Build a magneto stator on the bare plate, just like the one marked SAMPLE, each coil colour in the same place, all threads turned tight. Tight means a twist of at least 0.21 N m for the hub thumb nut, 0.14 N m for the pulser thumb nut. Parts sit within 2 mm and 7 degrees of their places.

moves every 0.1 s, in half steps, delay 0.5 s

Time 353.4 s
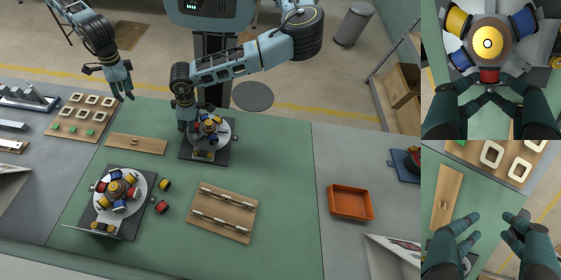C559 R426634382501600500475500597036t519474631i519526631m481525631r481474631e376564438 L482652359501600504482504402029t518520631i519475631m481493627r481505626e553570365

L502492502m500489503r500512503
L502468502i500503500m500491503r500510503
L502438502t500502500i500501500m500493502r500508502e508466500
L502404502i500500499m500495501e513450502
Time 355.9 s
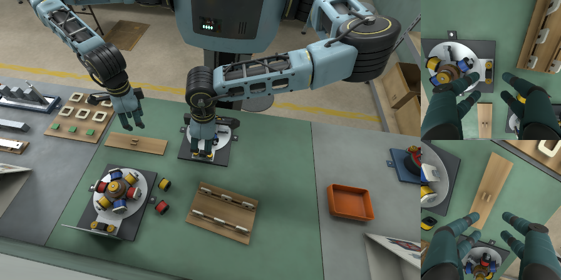C559 R441634349500600500475500597036t519474631i519526631m481525631r481474631e390563406 L497633327500600500483500402036t518526631i519474631m481474631r481526631e570559334

hold
hold
hold
hold
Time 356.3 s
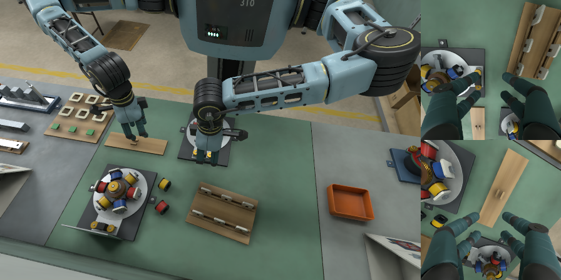C559 R443634344501600500475500597036t519474631i519526631m481525631r481474631e393564400 L499633321500600500483500401036t518526631i519474631m481474631r481526631e573559328

R502496502 L503494504500498500500
R508482490500506500500 L509478494500482500500
R517470472500512500500t500499501i500501500m500502501r500499500 L520462479500462500500
R532470436500528498500 L537464462500426500500
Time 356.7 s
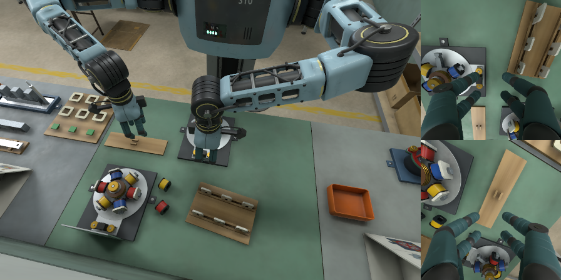C559 R443634344501600500475500597036t519474631i519526631m481525631r481474631e393563400 L499633321501600500483500401036t518526631i519474631m481474631r481526631e573559328

R547480401501544496500t500499500 L555476448500396500500e540484504
R558498374501556494500 L567496437500376500500e548492504
R566512362499562494500 L572508434498368500500e550494506
R567522360496564493500 L573520440500370500500e546502505
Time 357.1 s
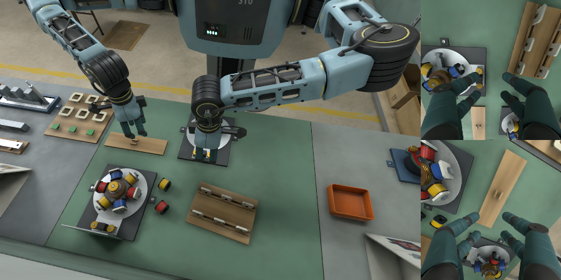C559 R443633343501600500476500597036t519474631i519526631m481525631r481474631e393563398 L499631321501600500488500401036t518526631i519474631m481474631r481526631e574558329

R565530360496564493500 L571526447498380500500e542504506
R562538363494564493500 L557528462500404500500
R559546368495562495500 L543528473500430500500
R555552379493558495500e606538421 L525518485500458500500
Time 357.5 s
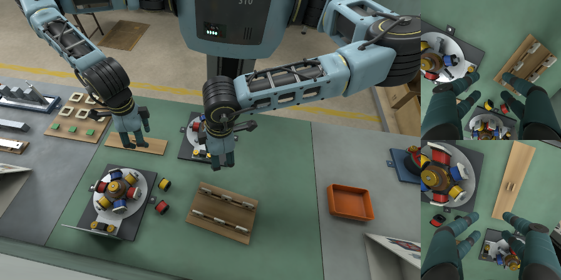C559 R450630327503600501500499600038t519473631i519527631m481527631r481473631e402560381 L508628312500600500544500410036t518526631i519474631m481474631r481526631e582556329

R546558397495550497500 L513510493
R532556426493536497500
R518550458 L501500504
R507532482496510499500
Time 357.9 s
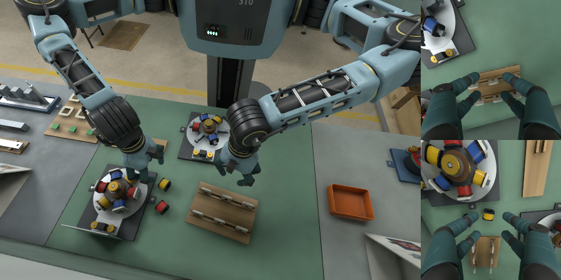C559 R461636303506600499536499593038t519473631i519527631m481527631r481473631e417564364 L519632303500600500589500455036t518526631i519474631m481474631r481526631e588557330

R501516496
R500506500
hold
hold
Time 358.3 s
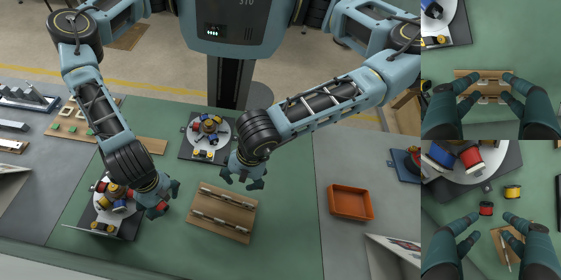C559 R468645287508600496559499581038t519473631i519527631m481527631r481473631e431571355 L521634301500600500595500467036t518526631i519474631m481474631r481526631e589558330

hold
hold
hold
R498498502 L498498502
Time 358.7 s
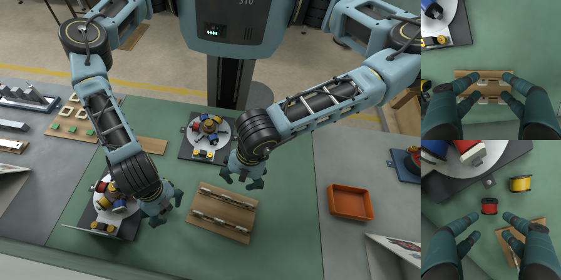C559 R468648285508600494561500579038t519473631i519527631m481527631r481473631e432572355 L521634302500600500594500467036t518526631i519474631m481474631r481526631e589558330

hold
hold
R499498504 L499500504
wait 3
R498510500498504500500
R498522500498508500500
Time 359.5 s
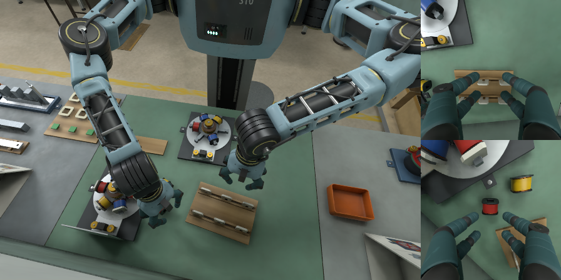C559 R468648285508600494561500579038t519473631i519527631m481527631r481473631e432572355 L521634302500600500594500467036t518526631i519474631m481474631r481526631e589558330

R498532500500508500500
R498532500500506500500
R498526502
R500516502t500506500i500494500m500493500r500506500
R500508502t500505500i500496499m500496499r500503499 L500498502
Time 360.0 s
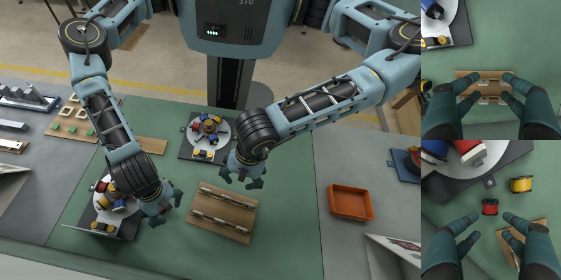C559 R468649285508600494562500578038t519473631i519527631m481527631r481473631e432573355 L521634302500600500594500467036t518526631i519474631m481474631r481526631e589558330

R500504502t500507498i500489497m500488497r500511497
Rt500514496i500477492m500478492r500523492
Rt500521492i500466485m500468485r500532485
Rt500521491i500466483
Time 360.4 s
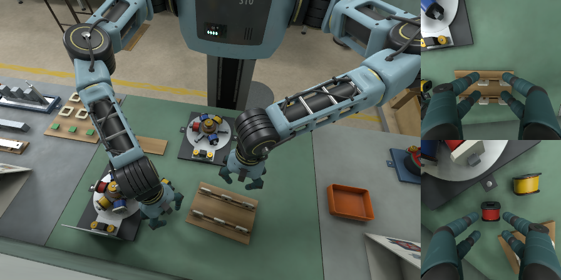C559 R468654285507600494565500576038t519473631i519527631m481527631r481473631e433575355 L521634302500600500594500467036t518526631i519474631m481474631r481526631e589558330

Rt500524490i500464482m500483490r500517490
Ri500465483r500517491
hold
R506486509500498500500
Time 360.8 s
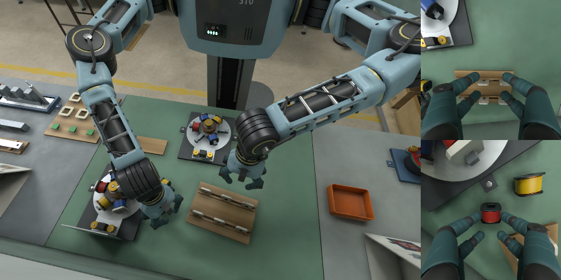C559 R468655285507600494565500576028t519478630i519522630m481510627r481490627e433576355 L521634302500600500594500467036t518526631i519474631m481474631r481526631e589558330

R514464520500496500500
R536442544500490500500e473458510
R565430577500484498500e468446513
R589428606502478498500e470440514
R605432623502474498500
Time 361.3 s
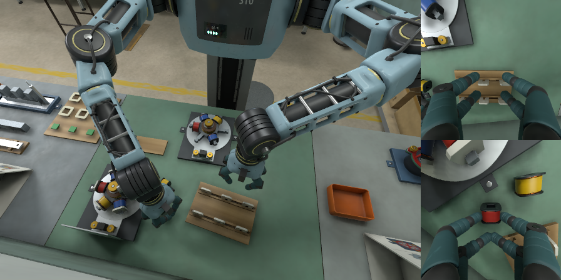C559 R468655285507600494565500576027t519479630i519522631m481505625r481495626e433576355 L521634302500600500594500467036t518526631i519474631m481474631r481526631e589558330

R611442630504472499500
R613448632504470499500
R613456634504470499500e523468493
R614460636504470499500e534468489
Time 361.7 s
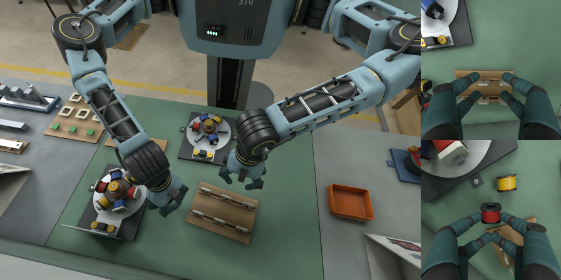C559 R477645295508599494559500581027t519479630i519522631m481505625r481495626e428568357 L521634302500600500594500467036t518526631i519474631m481474631r481526631e589557330

R616470637504468499500e551476481
R616476637504468499500e563480479
R613492634504470499500e572494475
R606512627504472499500e583504475
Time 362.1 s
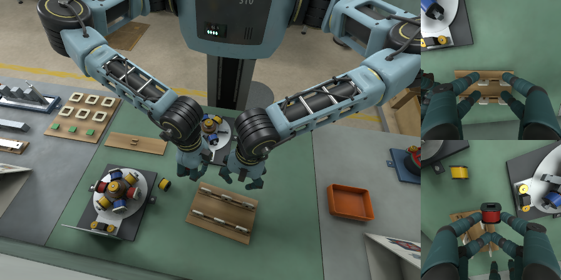C559 R495636316509599496545500589027t519479630i519522631m481505626r481495626e428561358 L521634302500600500594500467036t518526631i519474631m481474631r481526631e589558330

R584542603504478499500e575522476
R555576568504486497500e560538482
R528592535504492497500e536548486
R509588514e523546491
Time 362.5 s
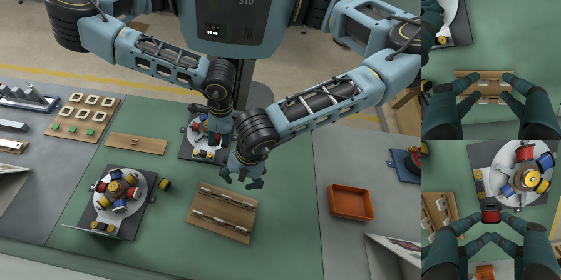C559 R514632337509600498529499596027t519479630i519522631m481505626r481495626e437557355 L521634302500600500594500467036t518526631i519474631m481474631r481526631e589558330

R501564506
R499536504
hold
hold
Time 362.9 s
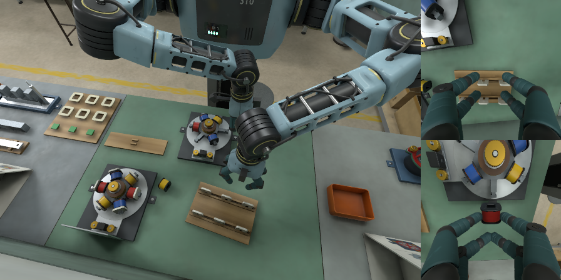C559 R525642350510600501519497598027t519479630i519522631m481505626r481495626e448561351 L521634302500600500594500467036t518526631i519474631m481474631r481526631e589558330

hold
Rt500522491i500464482m500483490
hold
R496500503
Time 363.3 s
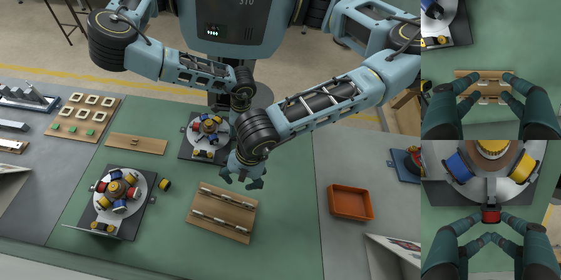C559 R526650351510599502518496598027t519479630i519522631m481505626r481495626e450565350 L521634302500600500594500467036t518526631i519474631m481474631r481526631e589558330

R493500504498500502500
R489500504
R485500505
R477500507
R467498507
R461498508
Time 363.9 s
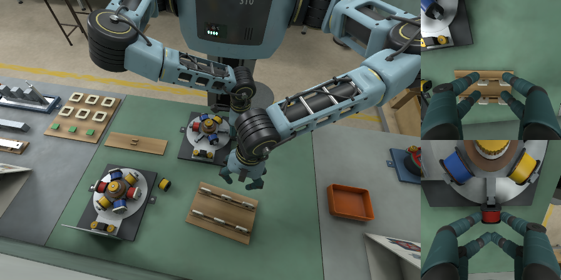C559 R525650351510599502518496598027t519479630i519522631m481506626r481495626e450565350 L521634302500600500594500467036t518526631i519474631m481474631r481526631e589558330

R459498508
R463500510
R471500508
hold
